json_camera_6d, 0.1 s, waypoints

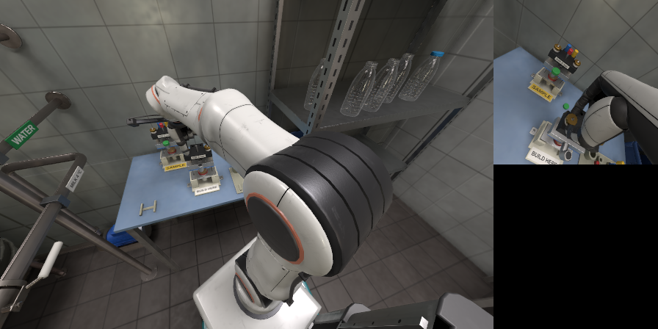R -254 -67 682, 1 71 70, -31 -67 68, 11, tips 20 44 177, 23 88 178, 9 64 99, -14 59 89, -31 58 80. Base. Camera 1461, 0 -71 -70
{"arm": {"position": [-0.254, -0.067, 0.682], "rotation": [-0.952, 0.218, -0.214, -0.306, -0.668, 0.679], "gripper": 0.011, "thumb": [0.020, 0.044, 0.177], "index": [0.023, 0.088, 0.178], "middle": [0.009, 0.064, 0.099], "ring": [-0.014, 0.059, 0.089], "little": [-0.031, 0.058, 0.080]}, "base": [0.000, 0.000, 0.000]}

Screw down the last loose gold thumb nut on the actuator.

{"arm": {"position": [-0.255, -0.067, 0.681], "rotation": [-0.952, 0.217, -0.214, -0.305, -0.667, 0.679], "gripper": 0.016, "thumb": [0.018, 0.040, 0.177], "index": [0.024, 0.092, 0.179], "middle": [0.009, 0.064, 0.099], "ring": [-0.014, 0.059, 0.089], "little": [-0.030, 0.058, 0.081]}, "base": [0.000, 0.000, 0.000]}
